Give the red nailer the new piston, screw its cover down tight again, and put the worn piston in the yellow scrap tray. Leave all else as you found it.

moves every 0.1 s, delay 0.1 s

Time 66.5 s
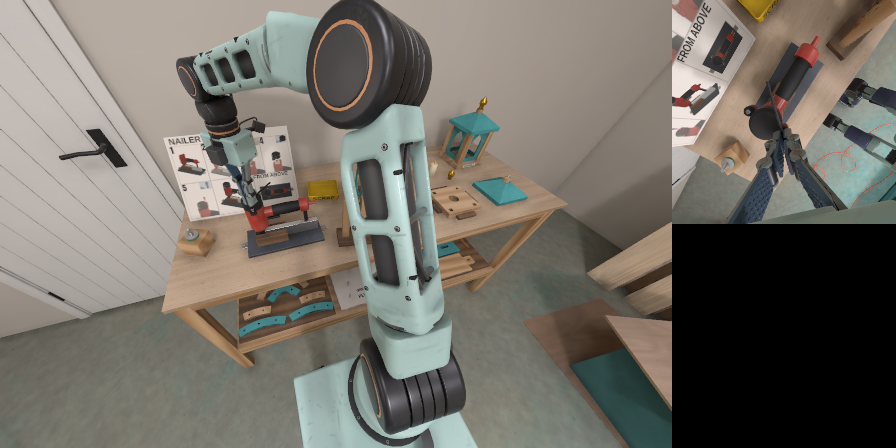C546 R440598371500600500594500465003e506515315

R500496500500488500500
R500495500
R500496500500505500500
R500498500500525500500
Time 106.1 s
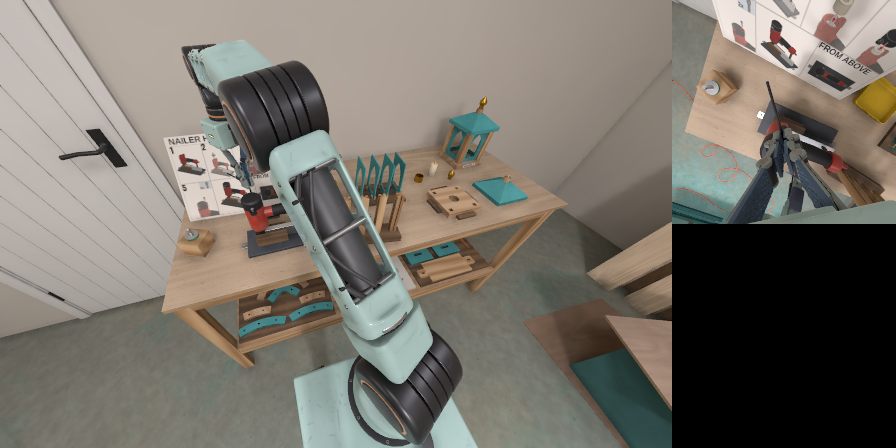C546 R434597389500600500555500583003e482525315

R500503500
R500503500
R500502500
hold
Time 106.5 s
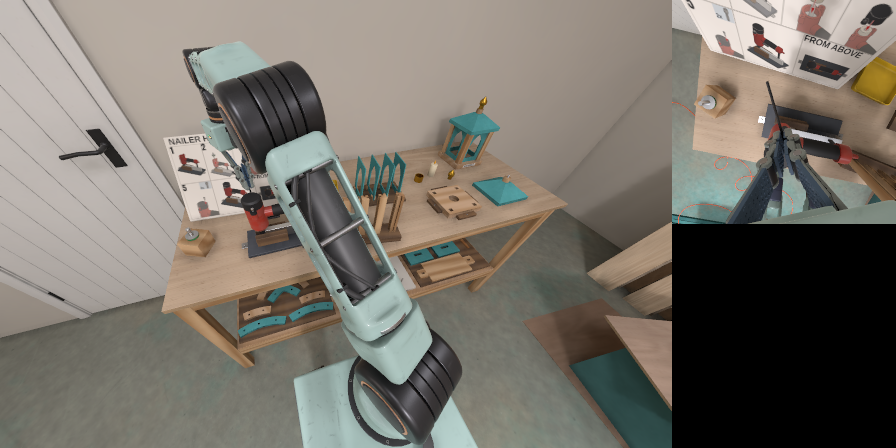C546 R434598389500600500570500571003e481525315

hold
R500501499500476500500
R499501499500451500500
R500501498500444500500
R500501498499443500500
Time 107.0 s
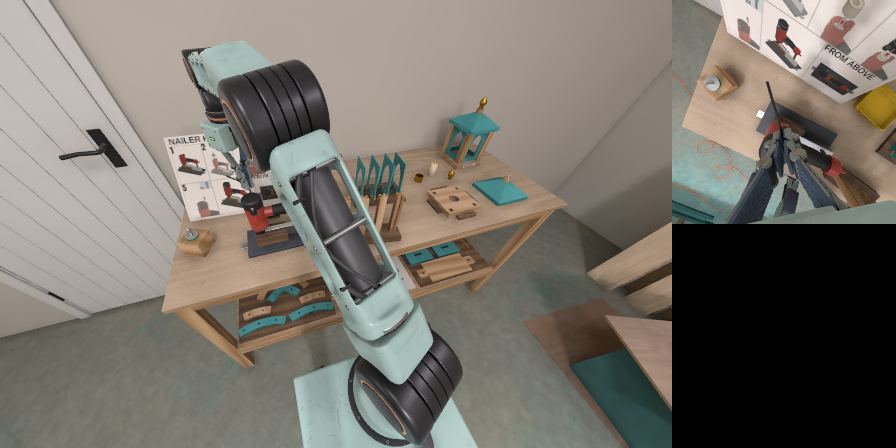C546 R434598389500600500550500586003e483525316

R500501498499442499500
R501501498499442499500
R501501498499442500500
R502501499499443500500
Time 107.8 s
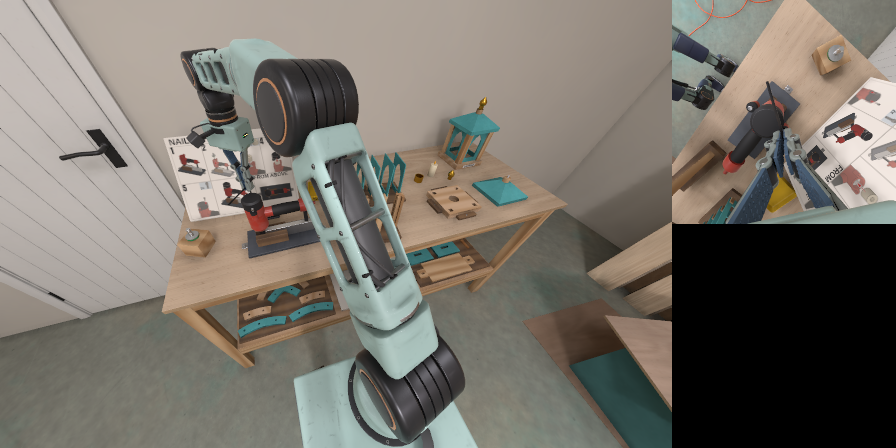C546 R434598388500600501402500522003e490523320

R502501500499442499500
R502501500500443499500
R502501501500442500500
R502501501499442500500
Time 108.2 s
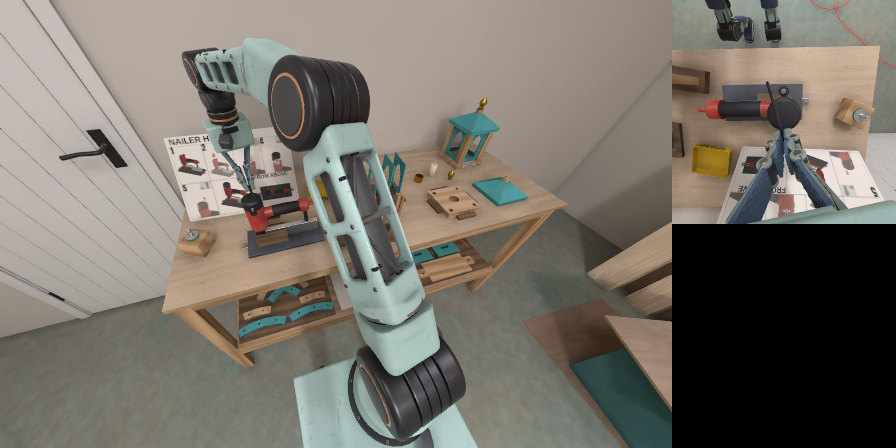C546 R435598388500600501421501439003e494524323

R501501501499442499500
R501501501500443499500
R500501501500442500500
R500501502499441500500
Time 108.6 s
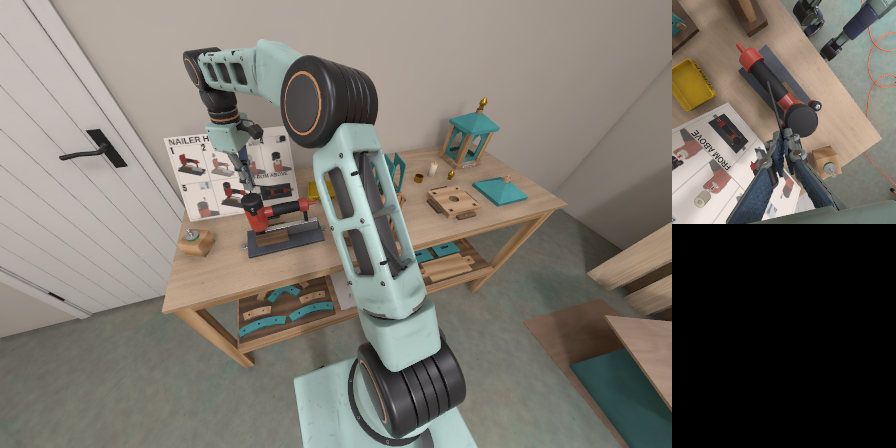C546 R435598388500600500496500400003e497525326

R499501501499442499500e507510512
R499501501500443500500
R499501501500442500500
R499501501499446500500
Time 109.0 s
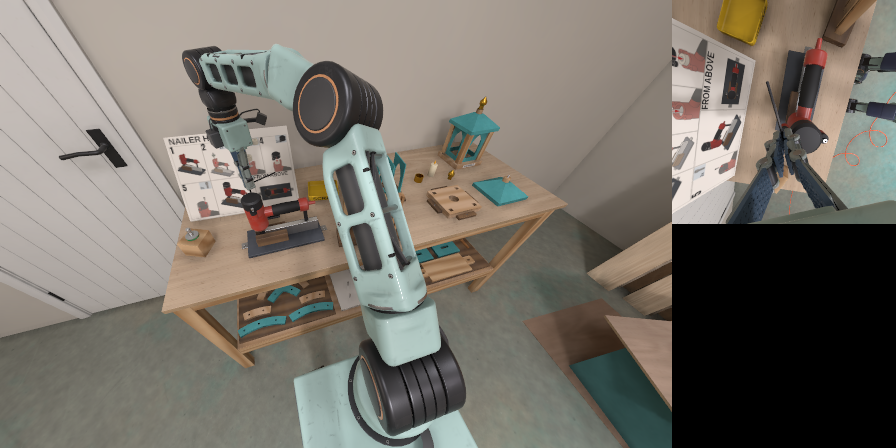C546 R435598389500600500575500434003e500528331

R499499500499466500500
R500497500500488500500
R500495500
R500495500500504500500
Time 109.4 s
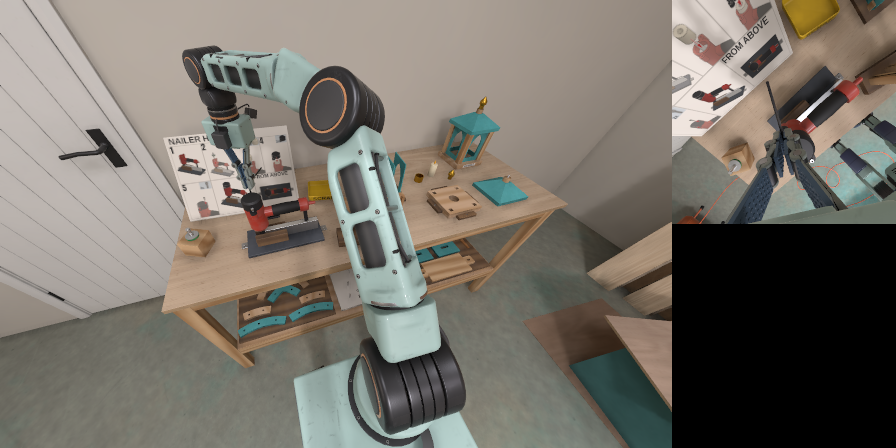C546 R435598389500600500598500480003e501530332

R501498500500525500500
R501500499500547500500
R501499498500556500500
R501500499500558500500
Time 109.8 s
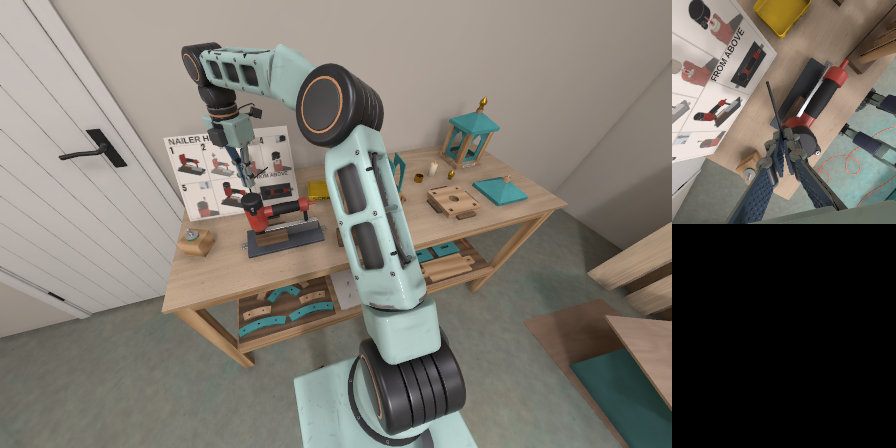C546 R435596389500600500585499447003e500529331

R501500499500558500500
R500500498500557500500
R500500498500557500500
R500500499500558500500
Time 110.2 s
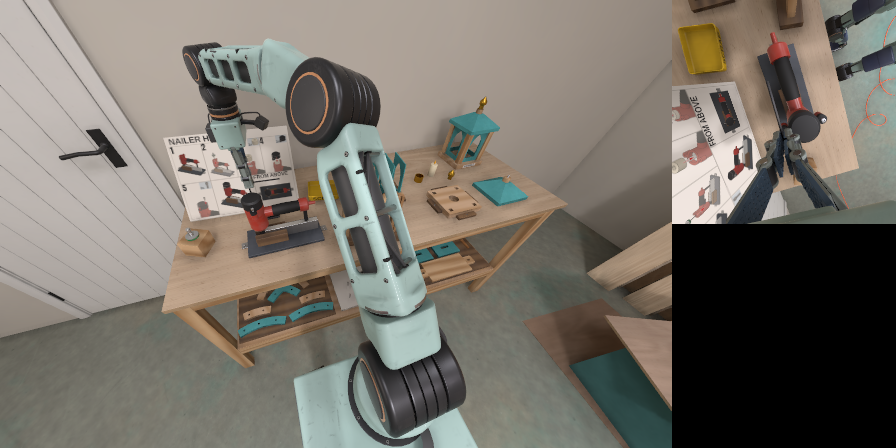C546 R435596389500600500513500401003e497526327

R500500499500559499500
R499500498500557499500
R499500498501557500500
R499500499501558500500
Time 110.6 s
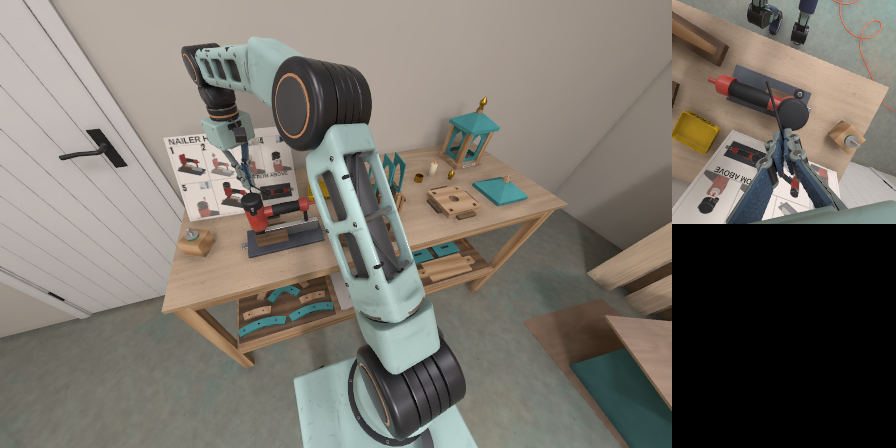C546 R435596388501600499440500420003e494525323

R498500500500559500500e494500497
R498500500500558500500
R499501501500558500500
R498500500500558500500
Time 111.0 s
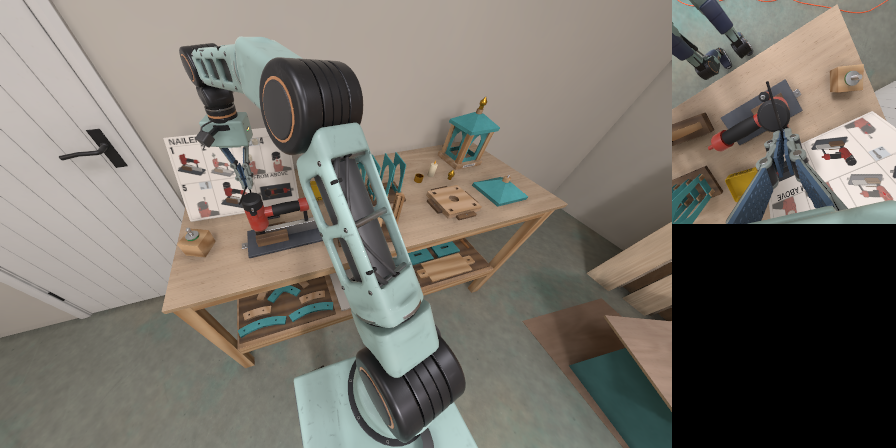C546 R434597388501600500400501507003e491524321

R499501501500558500500
R499500501501558500500
R499500501501558500500
R499500502500558500500
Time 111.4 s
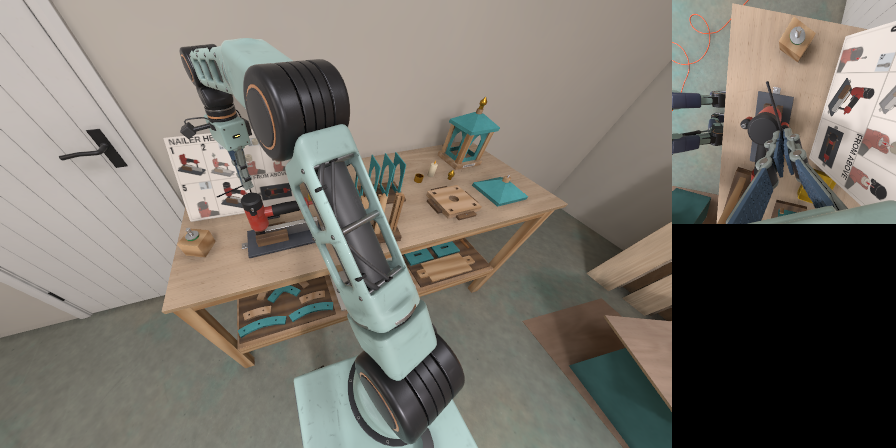C546 R434597388500600500433501574003e487524318

R500500502500557500500
R500500502500558500500
R500500501500558500500
R501501502500555500500
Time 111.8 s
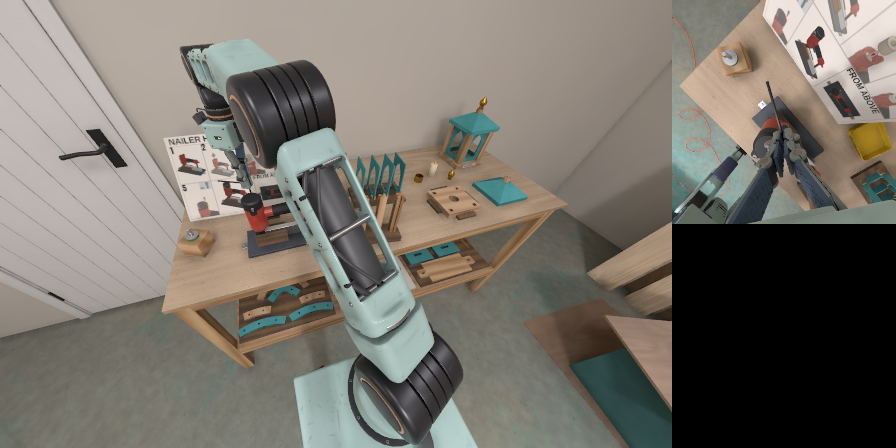C546 R433597389500600500515500599003e483525317

R501502501501534500500
R500502500
R500503500500501500500
R500504500
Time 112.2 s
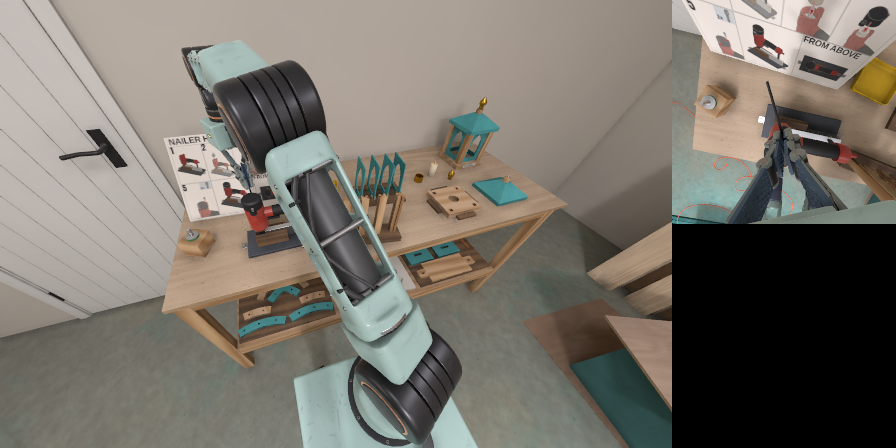C546 R434597389500600500570500571003e481525315

hold
hold
R500501500500478500500
R499501499500455500500
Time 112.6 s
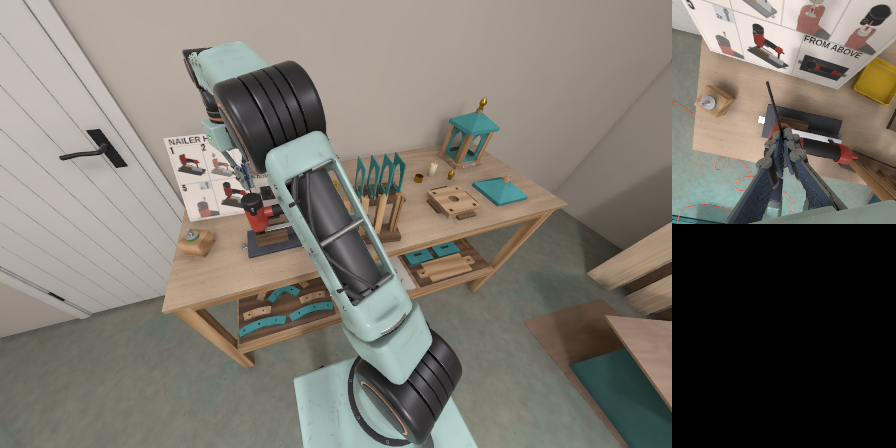C546 R434598389500600500570500571003e481525315

R499501498500446500500
R500501498499446500500
R500501499499447500500e510500507
R501501498500446500500
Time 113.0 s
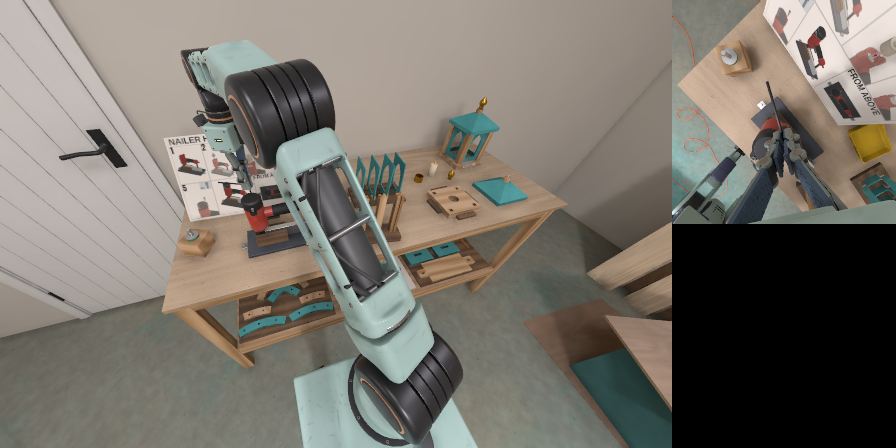C546 R433598389500600500503500600003e484524317

R501501498500447500500
R501501499499446499500
R501501499499446499500
R502501499499446500500
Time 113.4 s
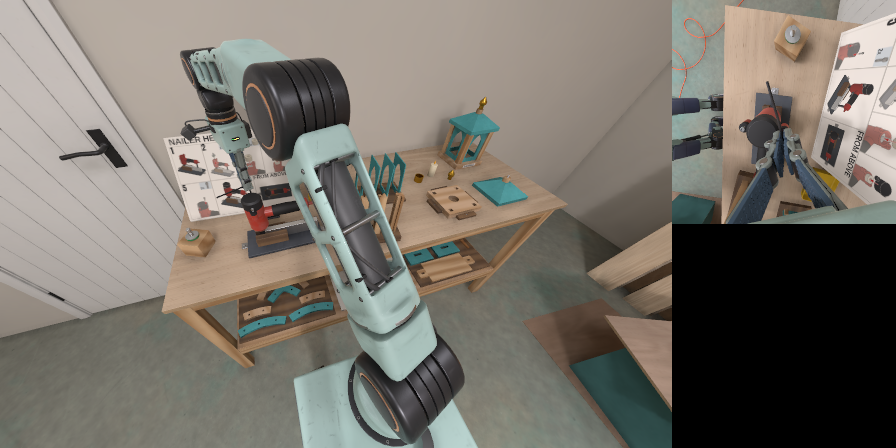C546 R434598388500600501437500578003e488524319

R502501499499447500500
R502501499499447500500
R502501500500446500500
R502501500500446500500
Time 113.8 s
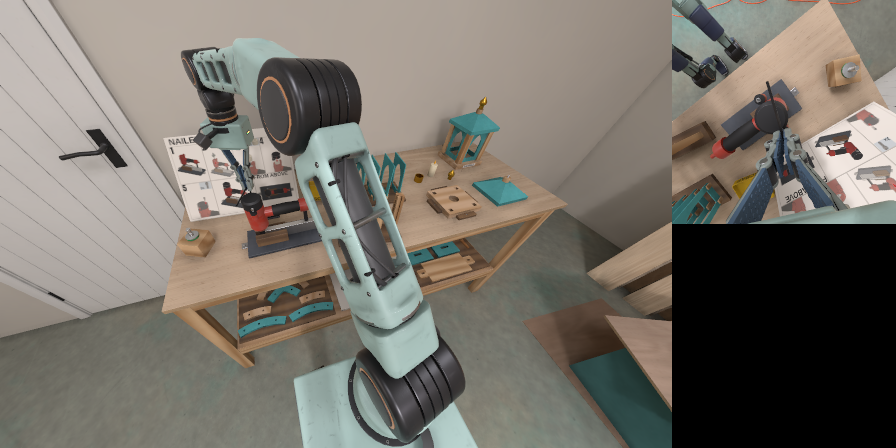C546 R434598388500600500400500497003e491524321

R502501500499447499500
R501501501499446499500
R501501501500447500500e509505510
R501501501500447500500
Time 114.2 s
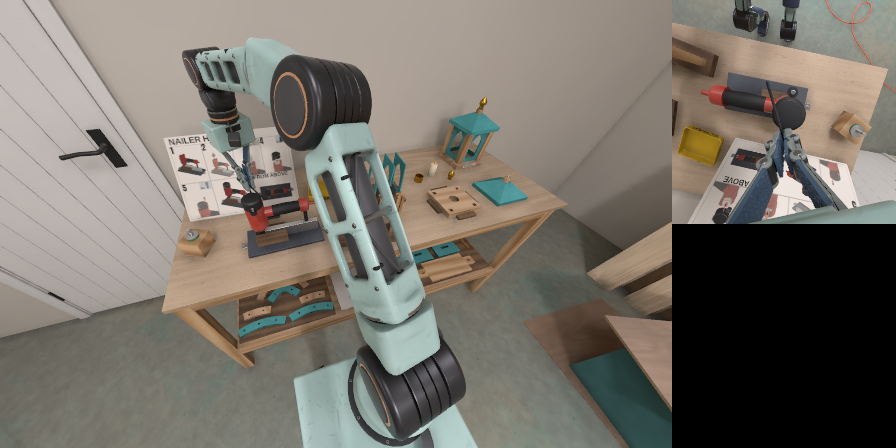C546 R435598388500600500435500424003e494524324

R501501501499446500500
R500501501499446500500
R500501501500446500500
R500501501500446500500
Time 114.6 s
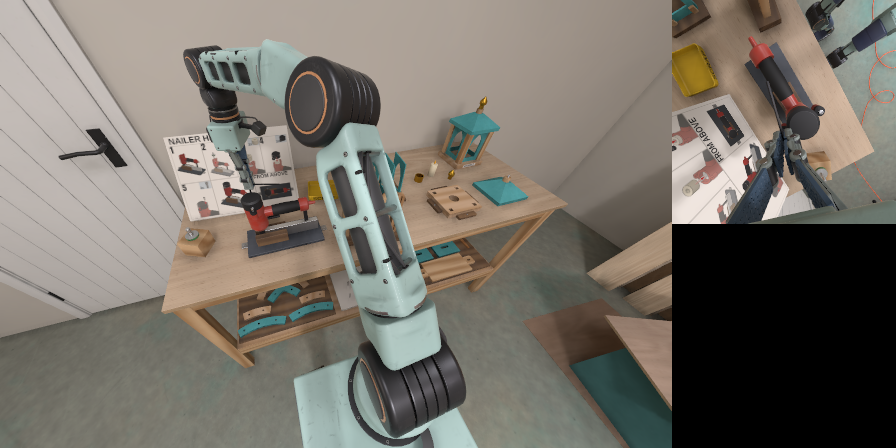C546 R435597389500600500510500401003e498526327

R499501501500446500500
R499501501499447500500
R499501501500446500500
R499501500500449500500
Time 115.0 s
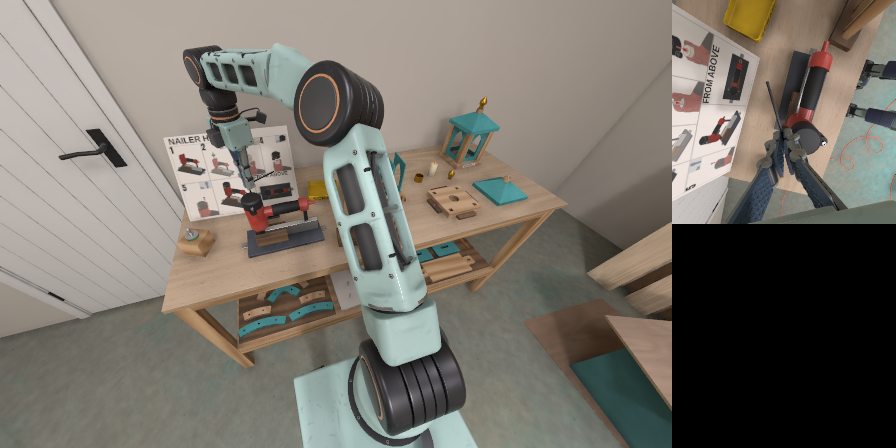C546 R435597389500600500579500439003e500528331

R499499500500470500500
R499497500
R500497500500498500500
hold
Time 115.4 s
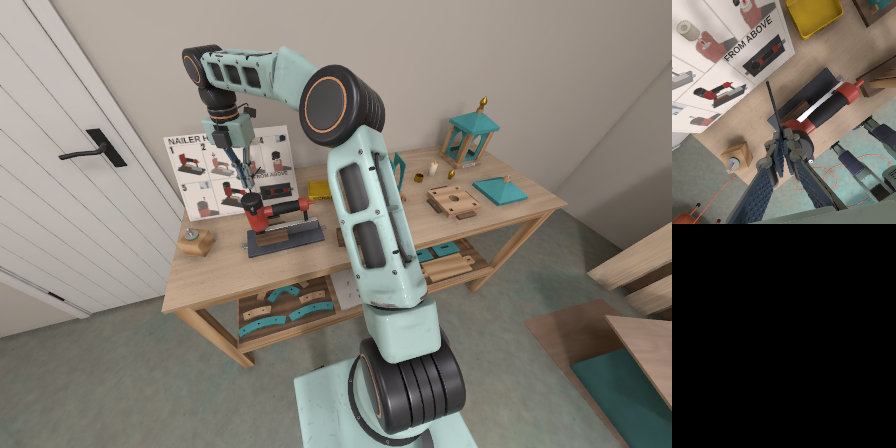C546 R435597389500600500599500483003e501530332

hold
R500488500
R500477497
R500476479500497500500
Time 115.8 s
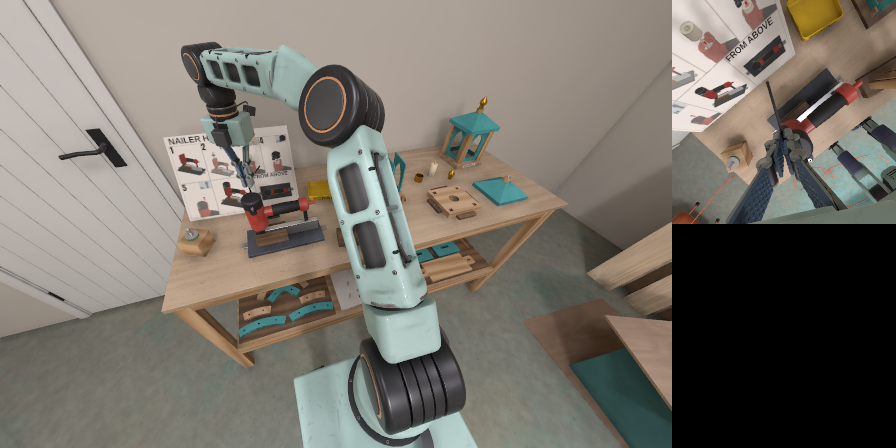C546 R435596389500600500599500484003e500530332

R501480461500494500500
R502486448500493499500e520472473
R501492443499493500500
R501498441499492500500
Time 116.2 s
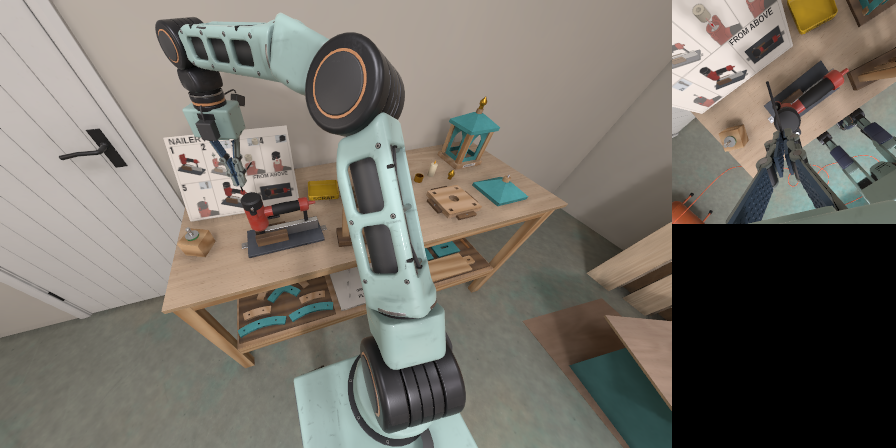C546 R435586378500600501599500490003e506520323

R502502440499492500500
R502511444499492500500
R501521447499492500500
R501533456499493500500
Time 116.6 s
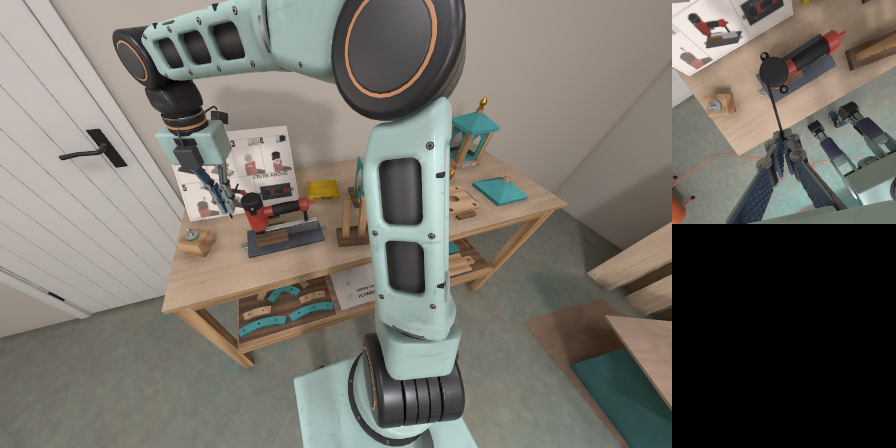C546 R436588349500600501600500504003e513509307

R501544464499493500500
R500551475499492500500
R500555485499492500500
R501556493499492500500
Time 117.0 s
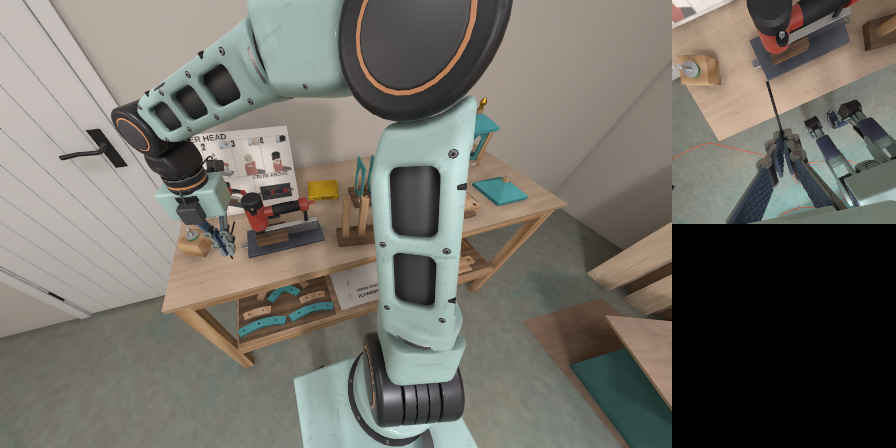C546 R436606333501600500599499515003e513508303

R501557497500492501500
R500559499500493501500
R500556500500495501500
R500546500
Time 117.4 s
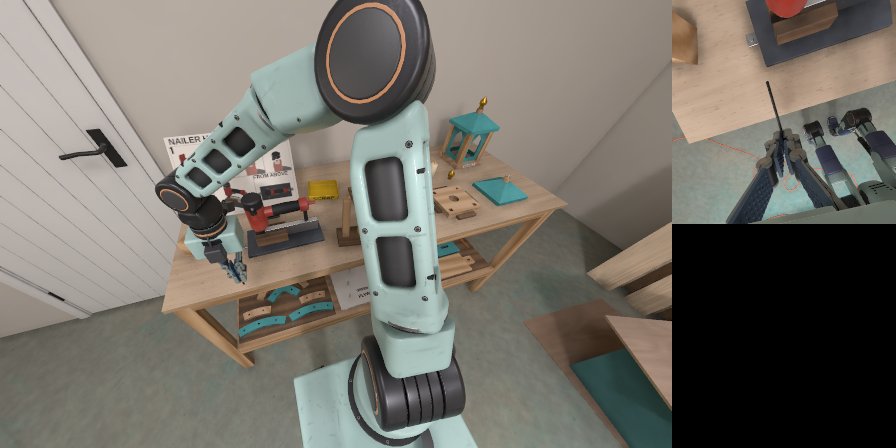C546 R436632330501600499596500527003e507514315

R500534500501499500500
R500517500
hold
hold
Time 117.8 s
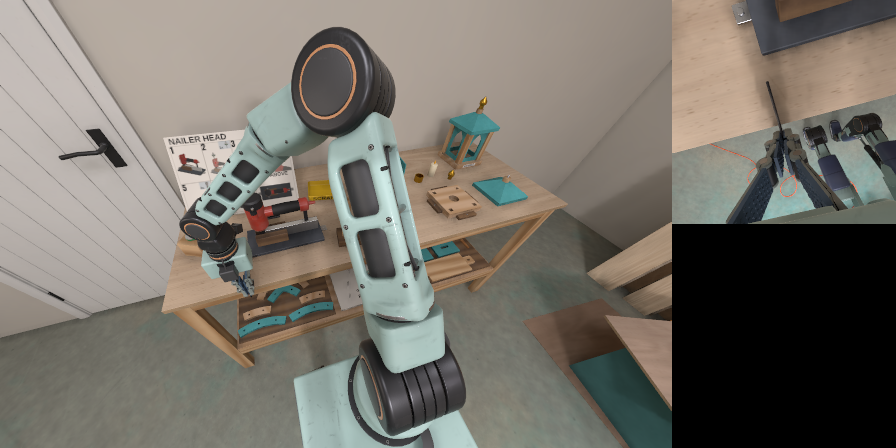C546 R436648330501600500596500529003e501520321

hold
hold
R500504501
R500508501
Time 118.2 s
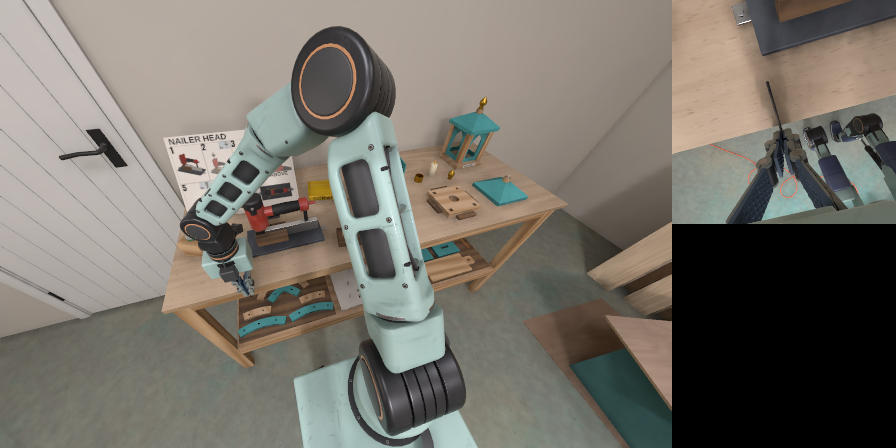C546 R436648330500600500596500529003e501520321

R500510500500500501500
R500509500
R499505500
hold
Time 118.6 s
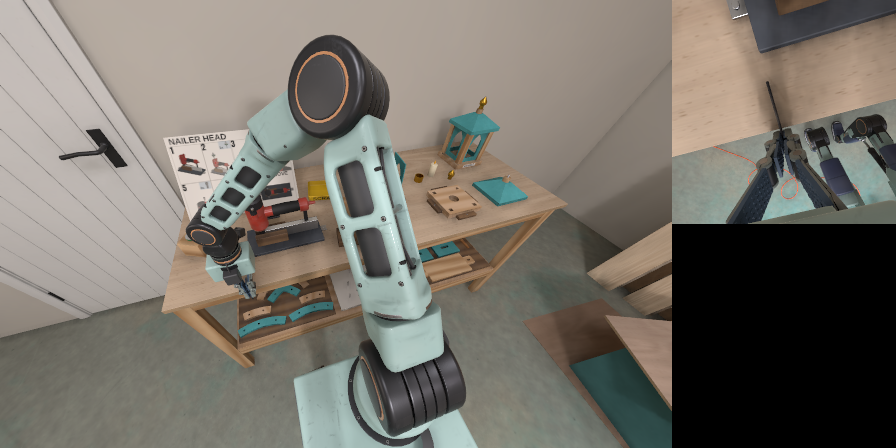C546 R436651331500600500596500529003e500522323

R500500500
hold
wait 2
R500500500500500500540
R500500500500500500540
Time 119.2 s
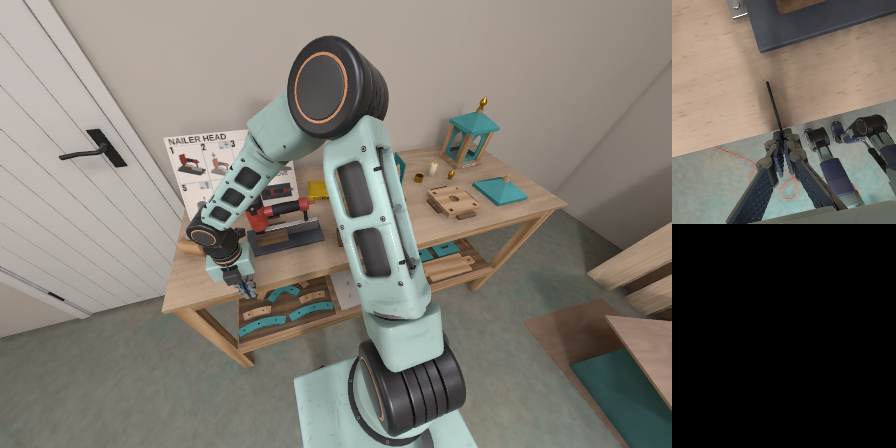C546 R436652331500600500596500529003e500522323

R500500500500500500540
R500500500500500500540
R500500500500500500540
R500500500500500500537
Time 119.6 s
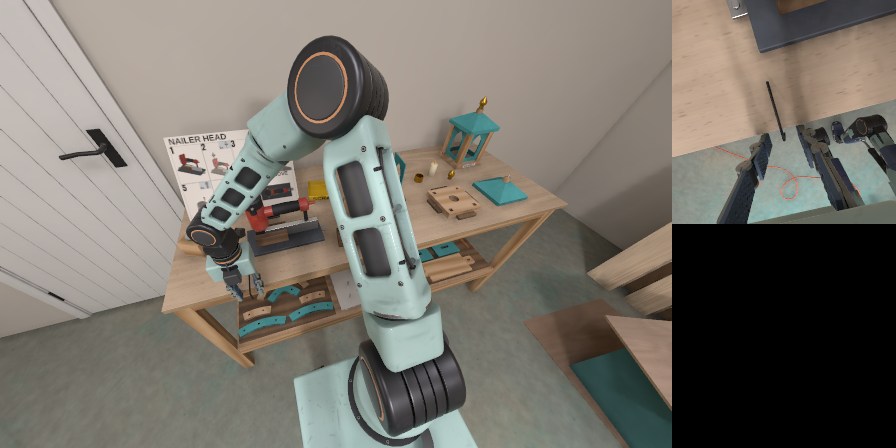C546 R436652331500600500596500529052e500522323

hold
hold
hold
hold
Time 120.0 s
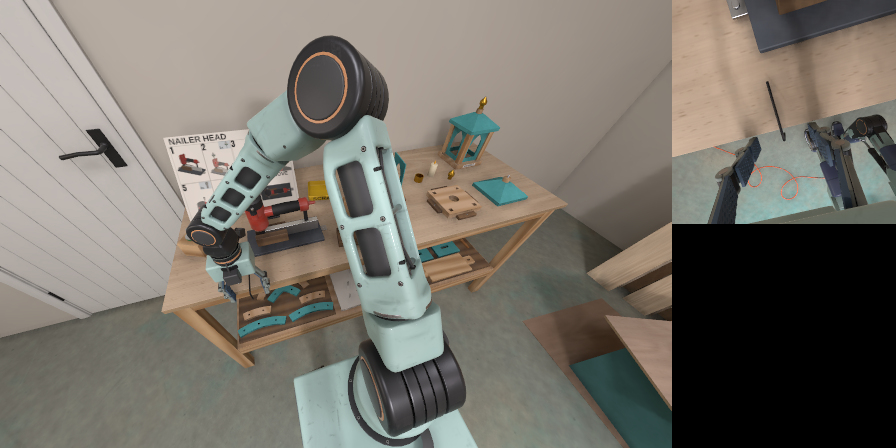C546 R436652331500600500596500529082e500522323

hold
hold
R500495500
R500487500
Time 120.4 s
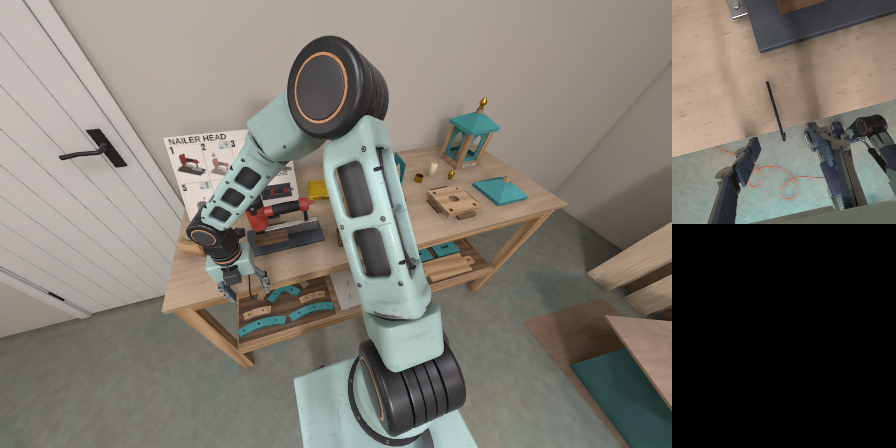C546 R436652331500600500596500529082e500522323

R500476501502500500500
R500465501505500501500
R500455500507500502500
R499448500510500503500
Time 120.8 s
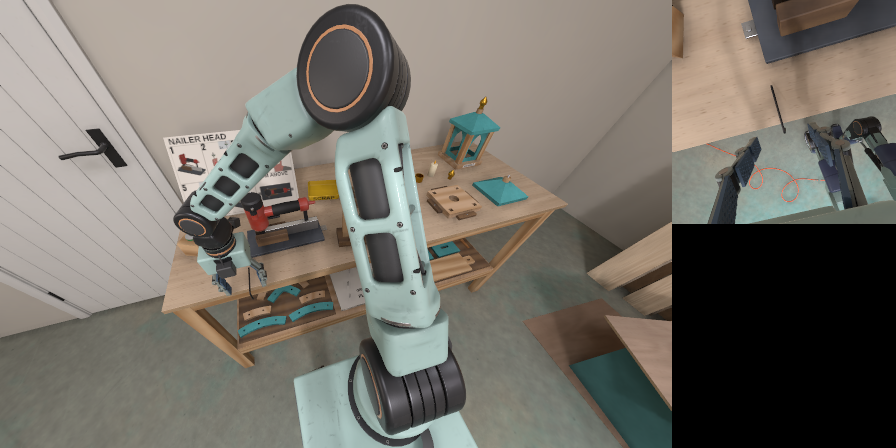C546 R436642331499600504596500529082e504516317

R499446503511500503500
R500445506511500503500
R501447513511500503500
R501449521511500503500
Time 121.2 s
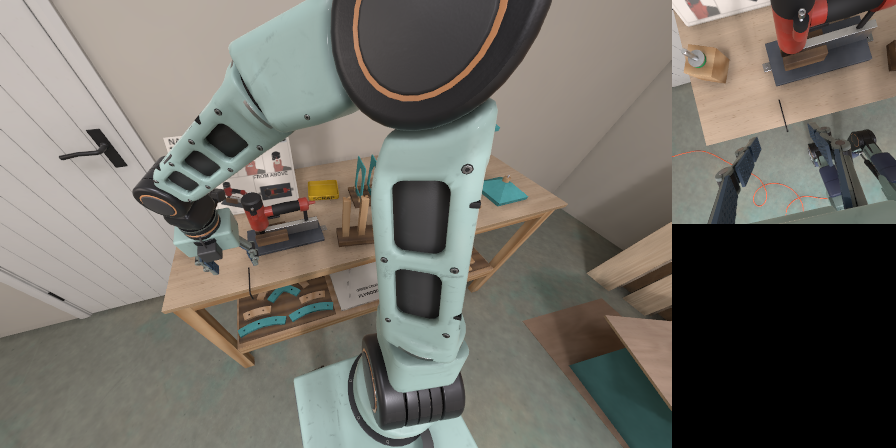C546 R436615333493597522596500529082e512505295

R501456531511500503500
R502462541512500503500
R503473548511500503500
R503481553512500503500
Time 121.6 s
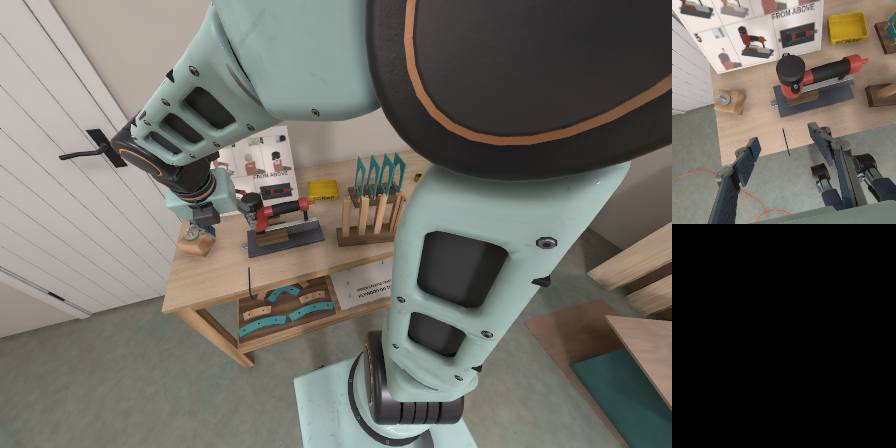C546 R437596348488592538596500529082e516501279

R503489556512500504500
R504495556512500504500
R503499544509500503500
R501501520505500501500
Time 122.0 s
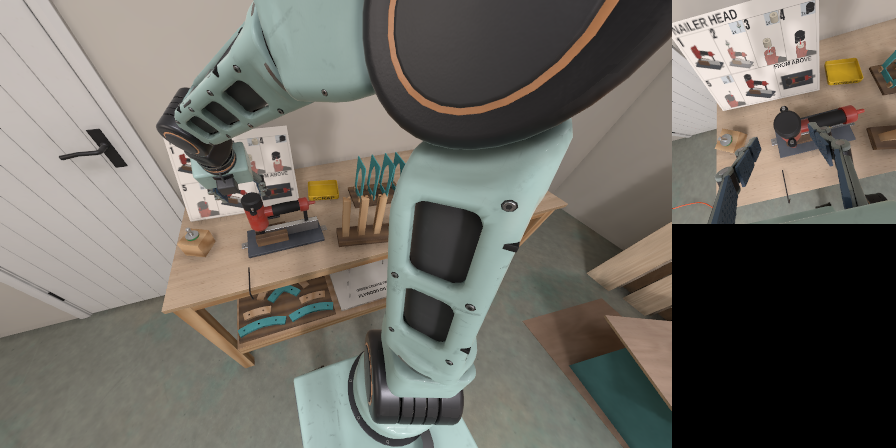C546 R438592369484584551596500529082e516502286

hold
hold
hold
hold
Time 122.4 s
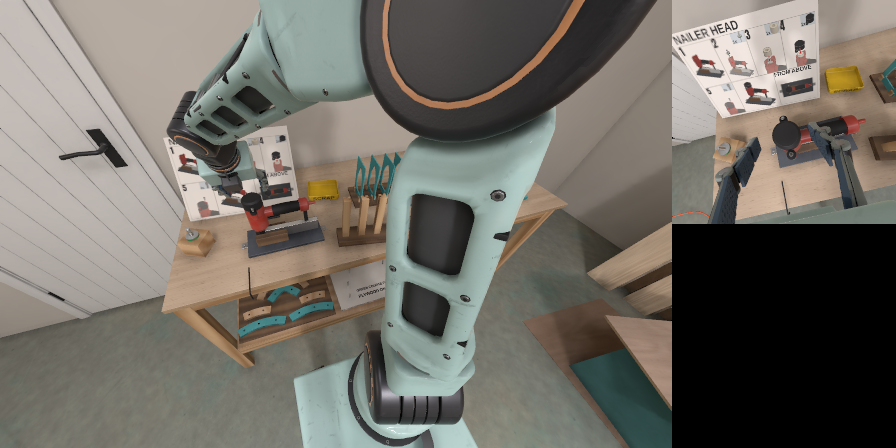C546 R438592374484582555596499529082e516503288

hold
R499510503
R499519505
R499523506499500501500
R498520504
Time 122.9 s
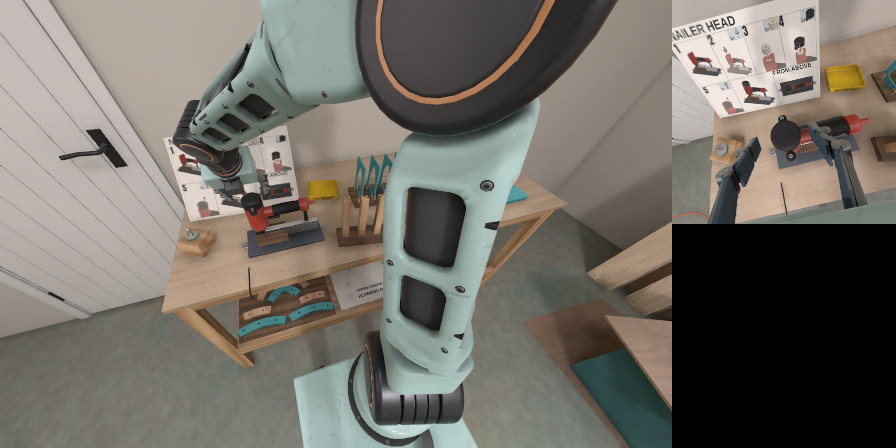C546 R438596375484582555596499529082e516503291

R499516503e500504514
R499512503500499500500
R500506502
hold
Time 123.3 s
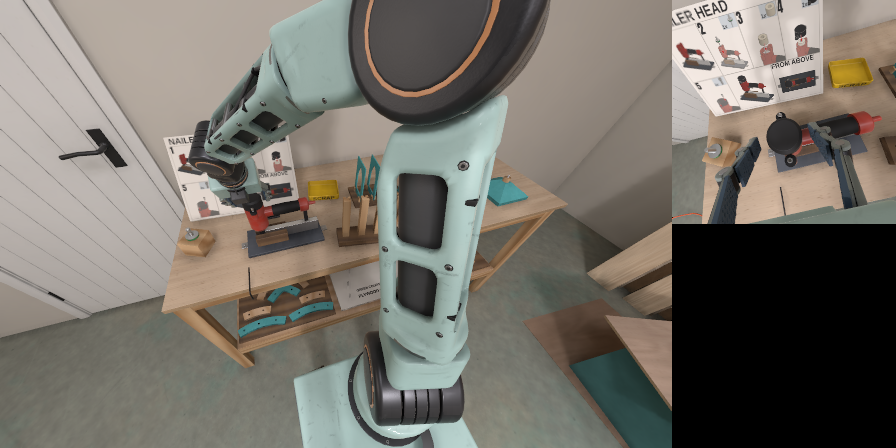C546 R438604377483582554596500530082e515505297

hold
hold
R500499500500500500463
hold
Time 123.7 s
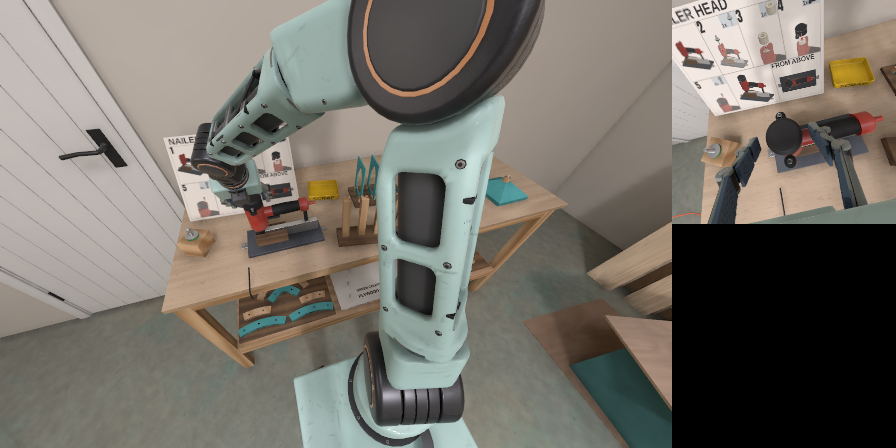C546 R438604377483582554595500530082e515505297

R500500500
hold
hold
hold
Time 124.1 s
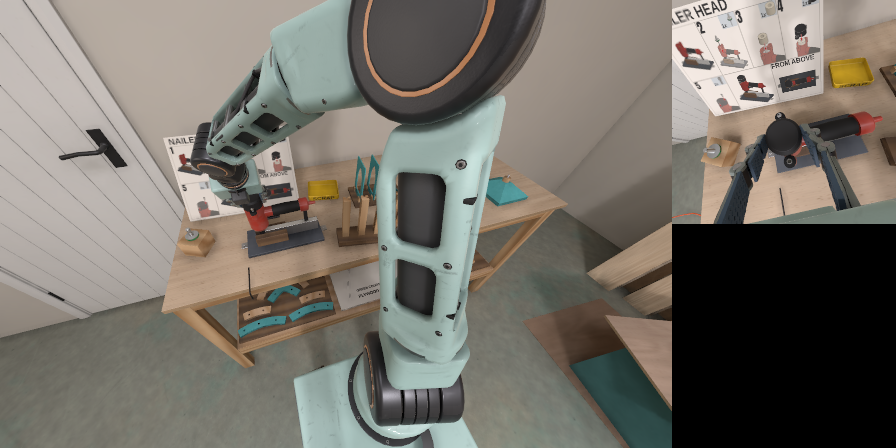C546 R438604377483582554595500530057e515505297

hold
hold
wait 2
R500495500
R500489500
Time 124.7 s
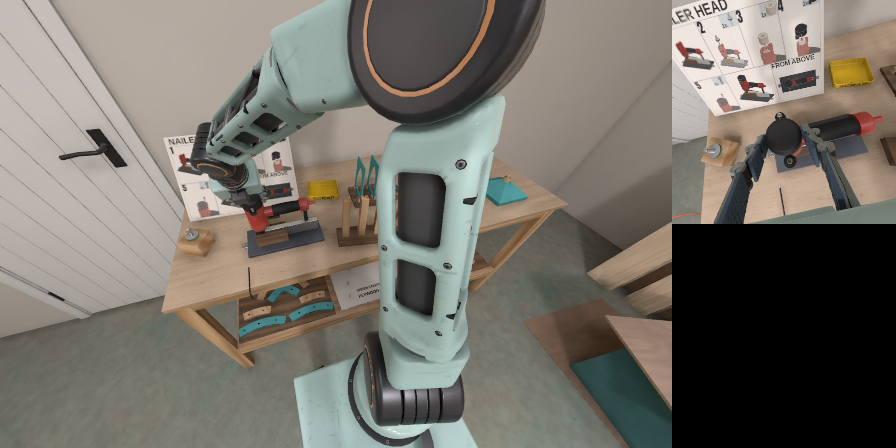C546 R438604377483582554595500530057e515505297

R500484501
R498482499
R488481490501502500500
R477481480501503500500
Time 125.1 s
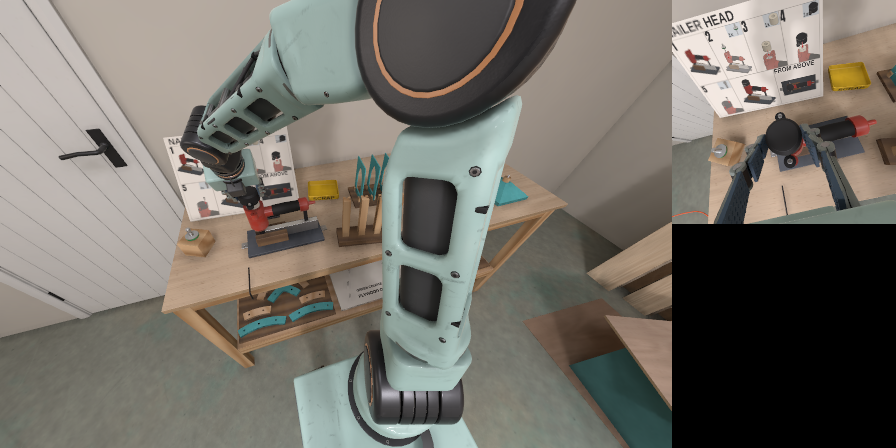C546 R437597376483582554596500529057e516504294

R465487471500503500500
R458497466500503500500
R458512466500503500500
R463526470500503500500
